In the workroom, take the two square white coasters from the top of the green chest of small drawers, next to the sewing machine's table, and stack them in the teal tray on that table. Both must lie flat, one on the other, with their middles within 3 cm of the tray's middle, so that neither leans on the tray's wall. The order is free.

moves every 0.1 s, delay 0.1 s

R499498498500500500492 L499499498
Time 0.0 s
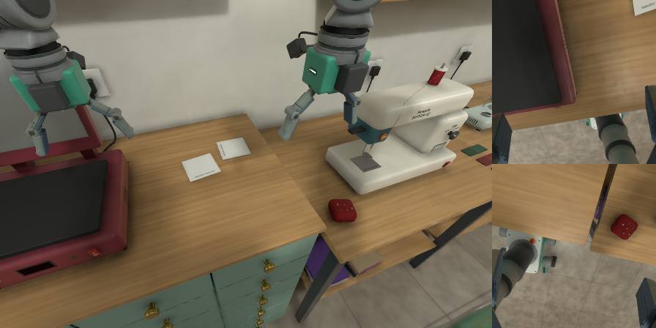C543 R534556335500600500593500537116e610478307 L432561330500600500593500537116e427466254 E479543

R496501501500498500500
R491504504500494500500
R484509508500489500500
R478514513501485500500
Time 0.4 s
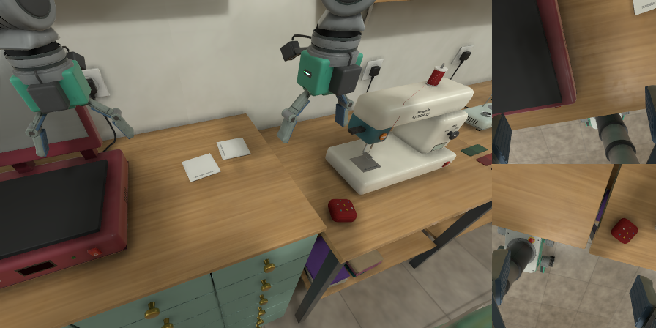C543 R530558337500600500589500545108e606478311 L432561330500600500593500537116e427466255 E479543

R474517515501483500500
R472517516500481500500
R473517516500481500500e473515523
R473518515501481501500e474517522
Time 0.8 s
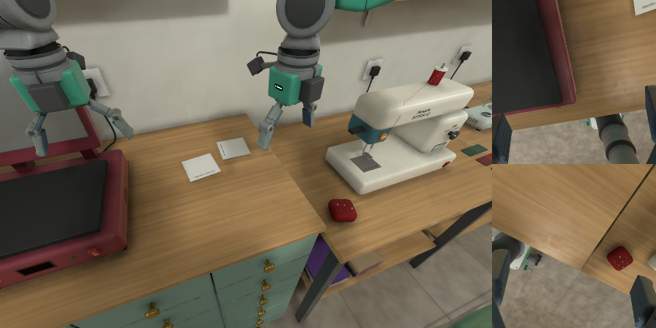C543 R519566344501600499574500567108e594482320 L432561330500600500593500537116e427466254 E479543

R473518515501481501500e474517520
R473517516500481501500e473517519
R473517516500482501500e472519518
R473517516501482501500e472519516
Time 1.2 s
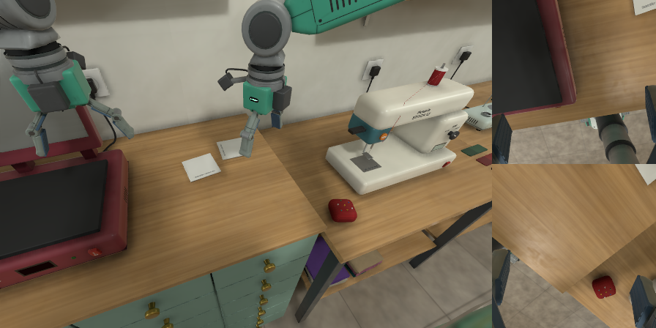C543 R507575352500600499553501585108e583489327 L432561330500600500593500537116e428466254 E479543

R473518516501481500500e472521515
R473517516501481500500e472522514
R473518516501481500500
R473517516501481501500 L500498499
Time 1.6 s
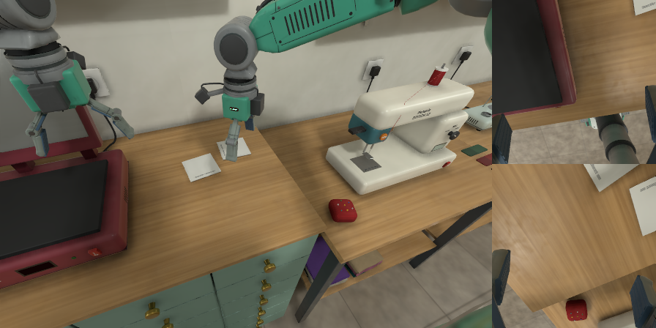C543 R496583359501600499526500596108e571498333 L432561330500600500593500537116e428466254 E479543

R473518516501481501500
R474518515501482501500
R475520515501481500500
R475521515501481500500
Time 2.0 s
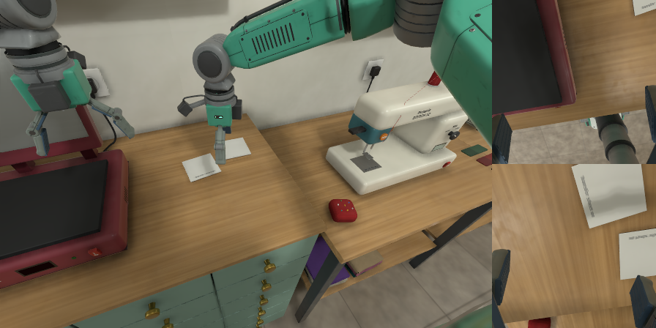C543 R484593367501600500495500600108e559508336 L432561330500600500593500537116e428466254 E479543

R476522514501481501500
R477524514501481501500e473533503
R479525513501482501500e473535502
R481525511501482500500e473533499
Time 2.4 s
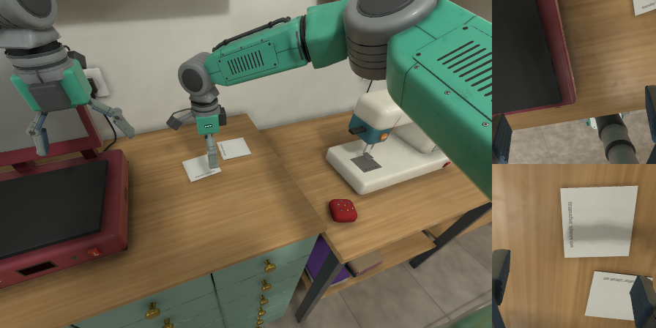C543 R475603373500600499471501596108e547520337 L432561330500600500593500537116e428466254 E479543

R484521509501485500500e475528497
R488516507501489501500e480522497
R494508504501493501500e488514498
R499502501e495510500
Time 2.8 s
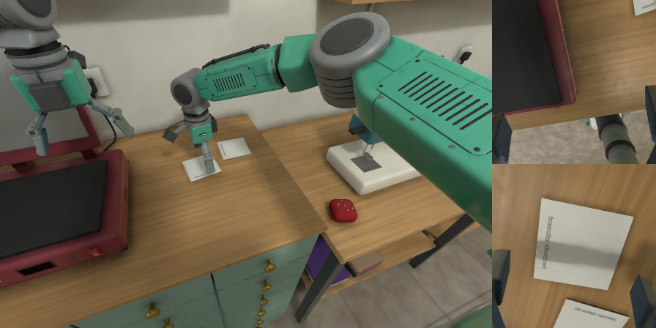C543 R470611376500600500454500589108e540529336 L432561330500600500593500537116e428466254 E479543

R500498499e496505500
hold
hold
hold
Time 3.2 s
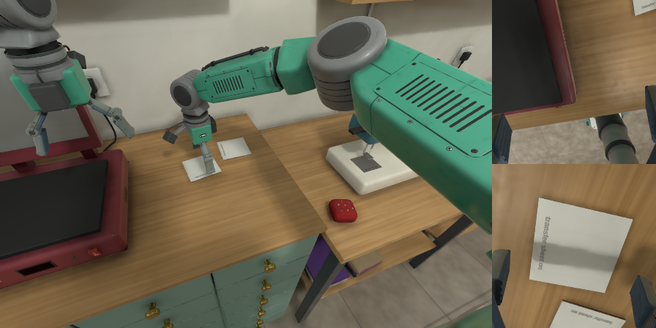C543 R469611376500600500454500589108e540529336 L432561330500600500593500537116e428466254 E479543

hold
hold
R501497498
R501496498
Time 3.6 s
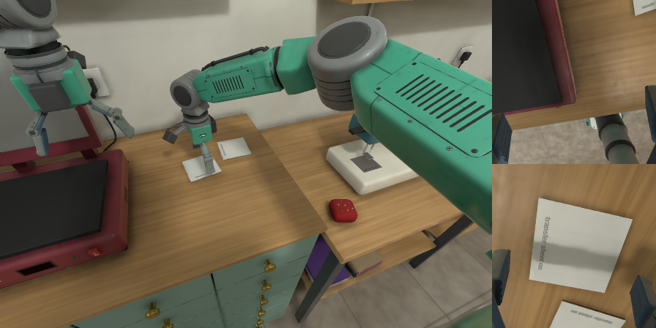C543 R470610376500600500454500589108e540529336 L432561330500600500593500537116e428466254 E479543

R501497498
hold
hold
R498504498
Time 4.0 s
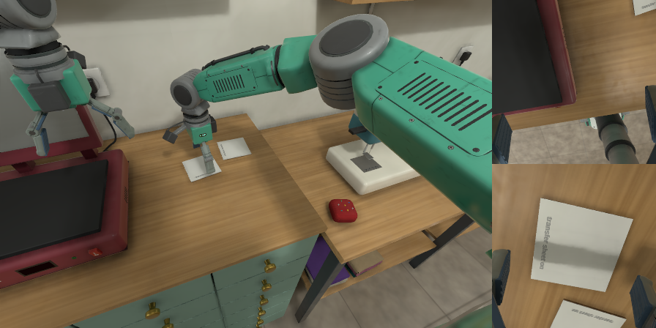C543 R470610376500600500454500589108e541528336 L432561330500600500593500537116e428466254 E479543

R495511497
R494515497
R496515497500500499500
R499511498
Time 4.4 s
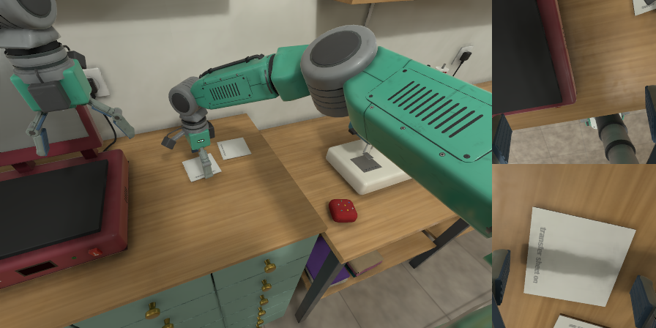C543 R468616375500600500454500589108e537532335 L432561330500600500593500537116e428466254 E479543

R500506498
hold
R501499499
hold
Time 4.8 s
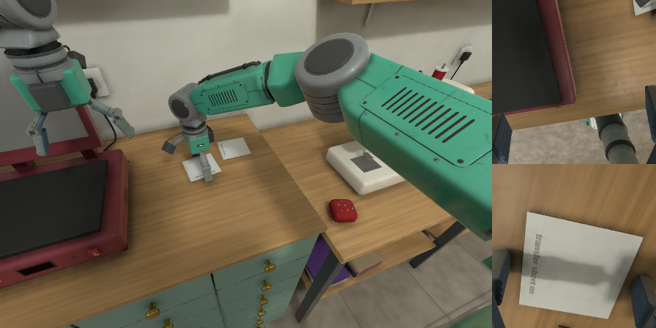C543 R467618375500600500454500589108e536534335 L432561330500600500593500537116e428466254 E479543

R501499499500500500460
R501499499500501500460
R501499499500501500460
R501499499500500500500
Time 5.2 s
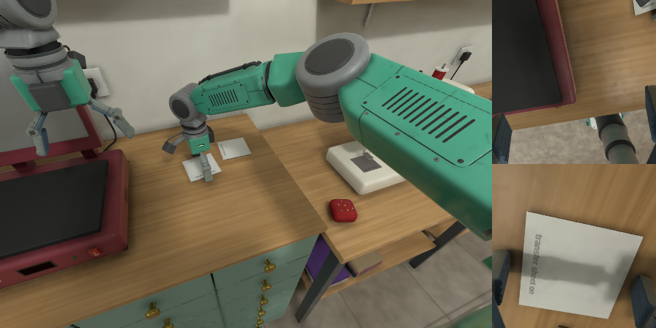C543 R468618376500600500454500589106e537534335 L432561330500600500593500537116e428466254 E479543

R501499498500500500460
R501503497500500500469
hold
hold
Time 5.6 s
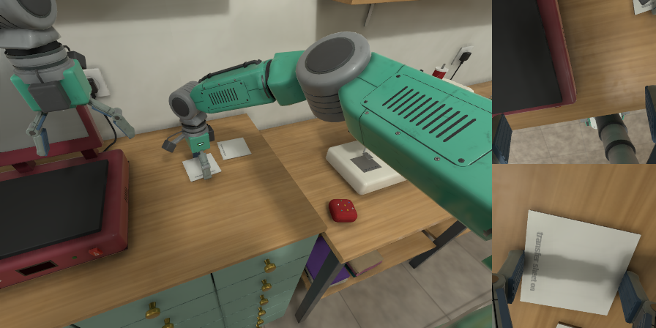C543 R467617376500600500454500589090e537533335 L432561330500600500593500537116e428466255 E479543

hold
hold
R501491498 L499502491
R501479497500501500500 L498504482
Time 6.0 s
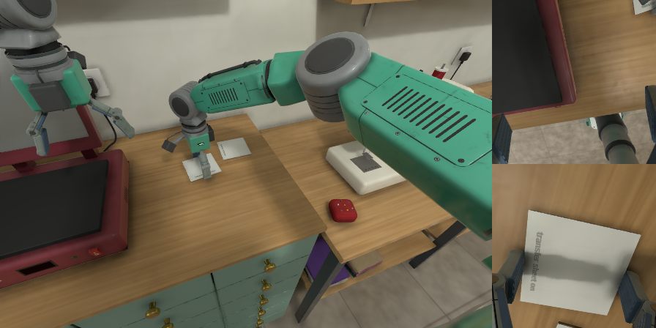C543 R468615375500600500454500589090e537533335 L432562328500600499593500537116e428466253 E479543

R501469497500507500500e504486500 L497506471
R503466495500513500500e504485501 L496507464
R505466495500517500500e505481500 L496507468
R505466494500518500500e507480499 L497505477
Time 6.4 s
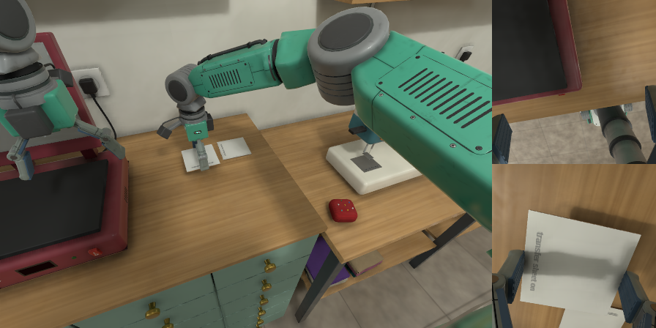C543 R469603374500600500470500595090e540523336 L430565317500600500593500537116e427461246 E479543

R508469491500518500500e510480500 L499503488
R512471488500518500500e513478500 L500500495
R515473484499518500500e516477499
R517476482499519500500e518479499
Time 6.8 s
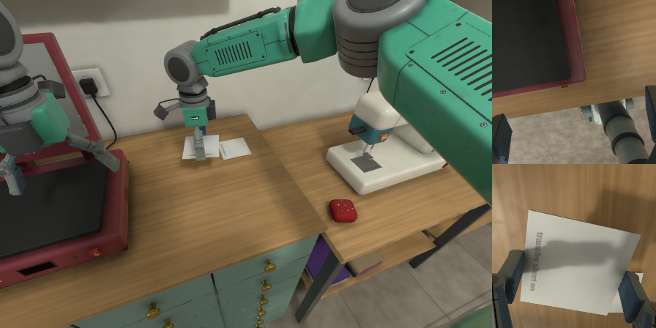C543 R474590369500600500500500600090e548512335 L430566313500600500593500537116e427460245 E479543

R519478480499519500500
R519479480500518499500
R519479480500518499500
R519479480499518500500
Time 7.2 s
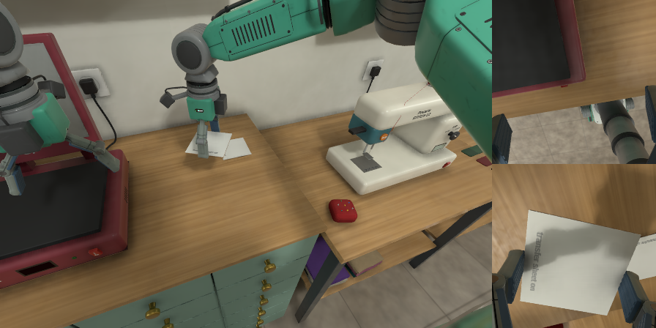C543 R481583362500600501524499597090e557501333 L430566314500600500593500537116e426460245 E479543

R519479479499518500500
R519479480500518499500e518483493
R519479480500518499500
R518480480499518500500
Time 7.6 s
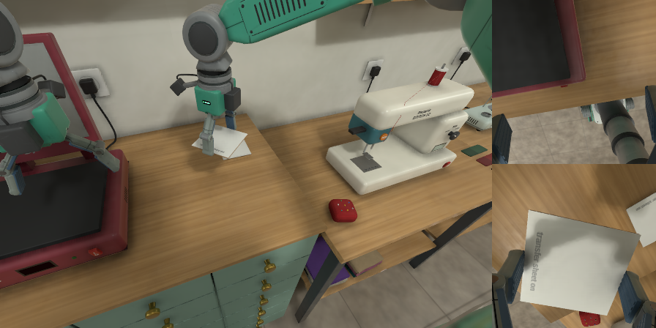C543 R490573353500600501552500585090e566492330 L430566314500600500593500537116e426460245 E479543

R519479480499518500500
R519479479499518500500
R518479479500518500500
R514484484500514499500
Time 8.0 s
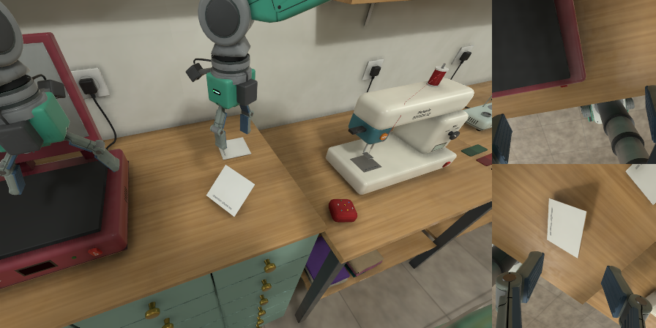C543 R498565344499600501573500568061e574482324 L430566314500600500593500537116e426460245 E479543

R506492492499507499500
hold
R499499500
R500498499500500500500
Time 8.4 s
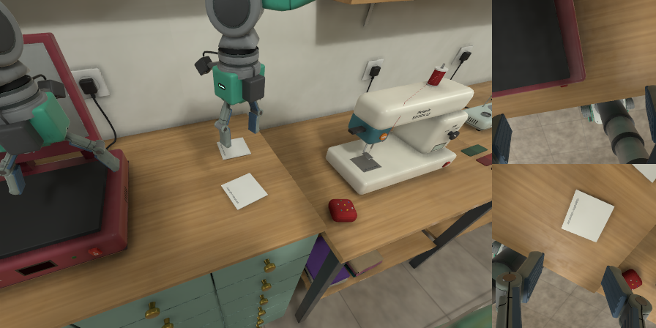C543 R499564344500600499575500566061e576481322 L430566314500600500593500537116e426460245 E479543

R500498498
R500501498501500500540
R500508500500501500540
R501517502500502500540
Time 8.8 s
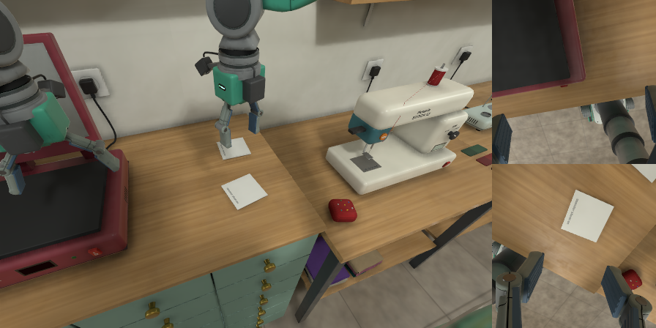C543 R499567344500600500576500565070e575481323 L430566314500600500593500537116e426460245 E479543

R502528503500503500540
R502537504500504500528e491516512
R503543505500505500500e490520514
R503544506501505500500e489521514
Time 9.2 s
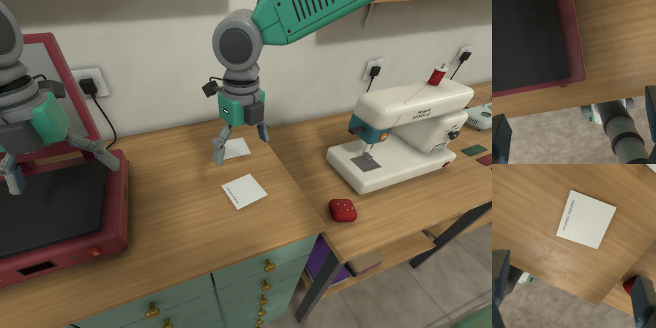C543 R500584347500600499580500560108e572487327 L430566314500600500593500537116e426460245 E479543

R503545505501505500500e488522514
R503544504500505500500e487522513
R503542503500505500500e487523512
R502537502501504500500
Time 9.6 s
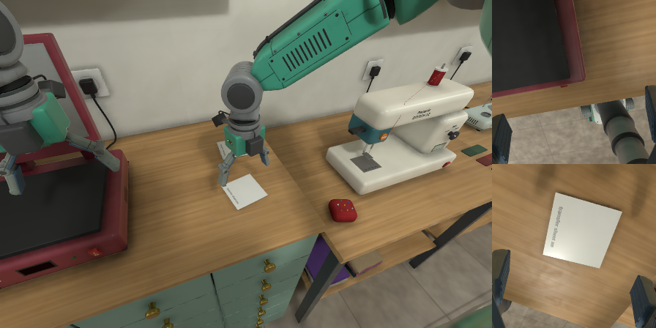C543 R501601349500600499584500554108e567496332 L430566314500600500593500537116e426460245 E479543

R501528501501503500500
R500517501
R500508500
hold
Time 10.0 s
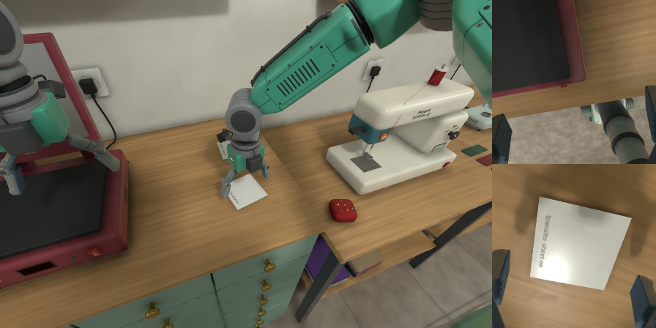C543 R501611349500600500585500552108e564500334 L430566314500600500593500537116e426460245 E479543

hold
hold
R500498498500501500500
hold
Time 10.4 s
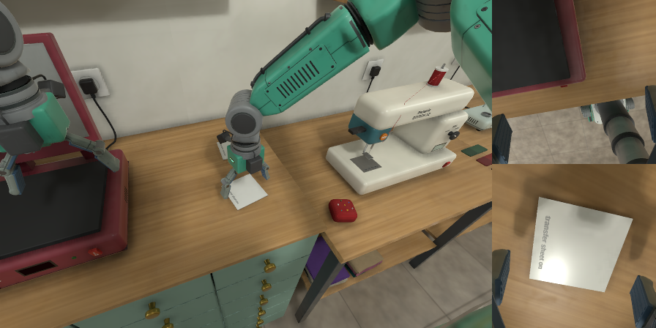C543 R502611349500600500586500552108e564500334 L430566314500600500593500537116e426460245 E479543

R499502501
R497508504
R497513505
R497514504501500501500
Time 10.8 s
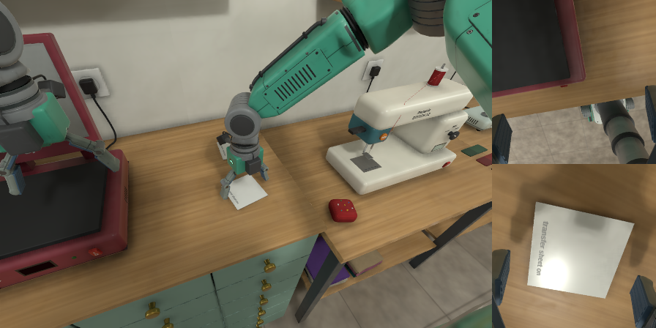C543 R501615351500600500586500551108e562503335 L430566314500600500593500537116e426460245 E479543

R499511501e498513505
R500507499e499511504
R500503499e498506502
hold
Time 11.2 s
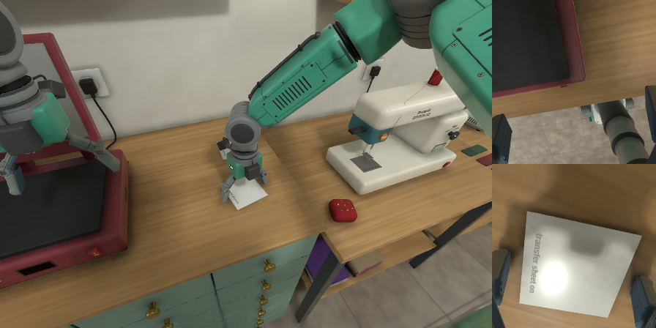C543 R500618351500600500586500551109e561506336 L430566314500600500593500537116e426460245 E479543

R500498499500500500500
R500499499500500500460
R500499499500500500460
R500498499500500500460
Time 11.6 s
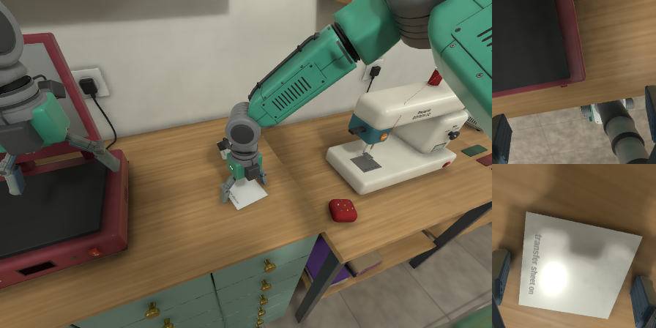C543 R500618352500600500586500551108e561506336 L430566314500600500593500537116e426460245 E479543

hold
R500500499500500500460
hold
hold
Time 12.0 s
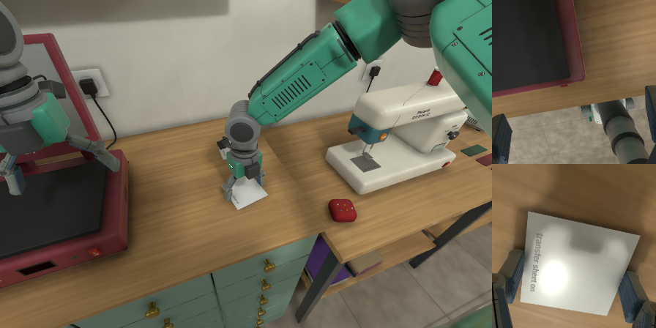C543 R500617352500600500586500551090e561505336 L430566314500600500593500537116e426460246 E479543

hold
hold
hold
hold
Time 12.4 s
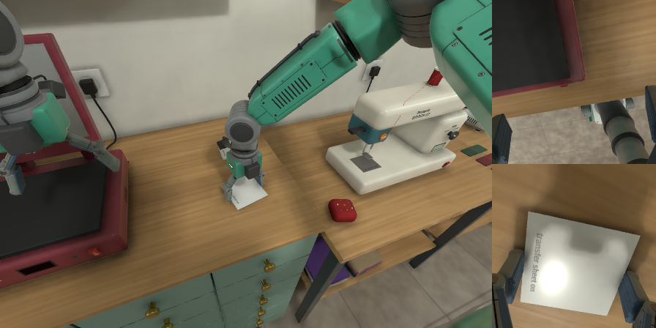C543 R500617352500600500586500551090e561506336 L430566314500600500593500537116e426460246 E479543

R499491499
R499478498500501500500
R501463496500504500500
R503454493500508500500e516476490
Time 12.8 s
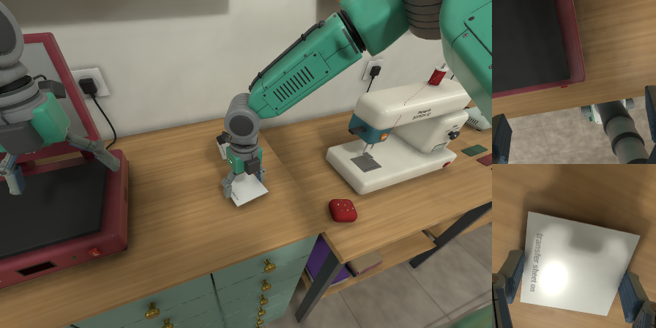C543 R501609351500600500587500549090e563500333 L430566314500600500593500537116e426460245 E479543

R505449490500510500500e519474488
R508450486500511500500e519472485
R511451482500511500500e520470482
R514453477499511499500e521472480
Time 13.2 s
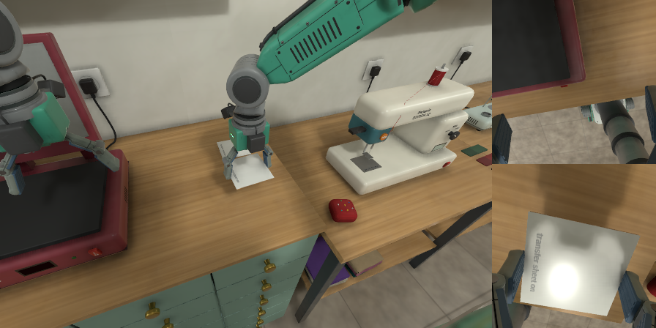C543 R504588346499600501594501535090e573486326 L430566314500600500593500537116e426460245 E479543

R515455475499511499500e521474479
R515455475499511499500e522475478
R515455475499511500500e523477476
R515455475500511500500e524479475
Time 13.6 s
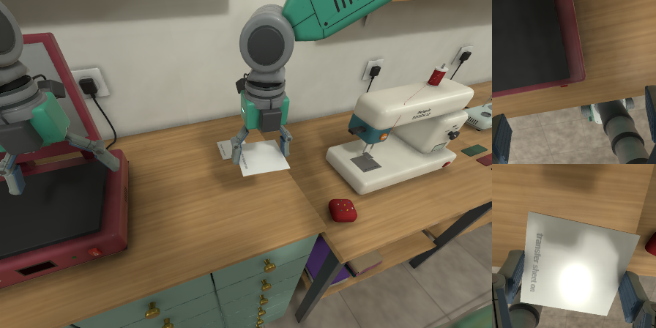C543 R512567335499600500599501517090e583474316 L430566314500600500593500537116e426460245 E479543

R515455475500511499500e523482474
R515455475499511499500e522483474
R514457476499511499500e521485474
R513459477499510499500e519488475
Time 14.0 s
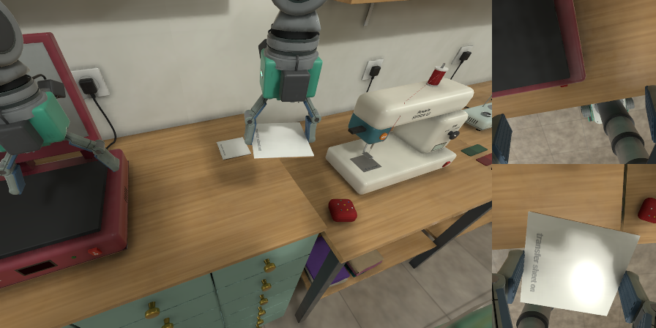C543 R517551326499600501600501503090e594466304 L430566314500600500593500537116e426460245 E479543

R511467481499508499500e516493481
R507476487500506500500e512499492
R503486493e507502500
hold
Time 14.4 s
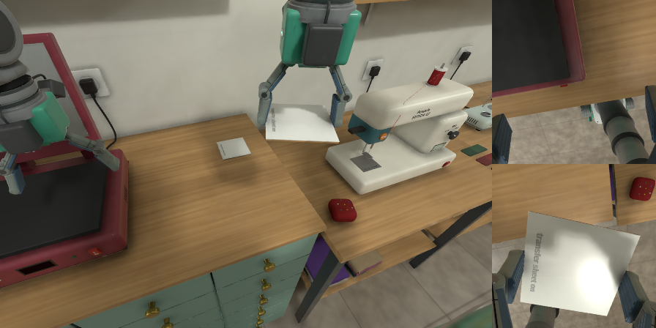C543 R521541321499600501600501494090e600465298 L430566314500600500593500537116e426460246 E479543

hold
hold
hold
hold
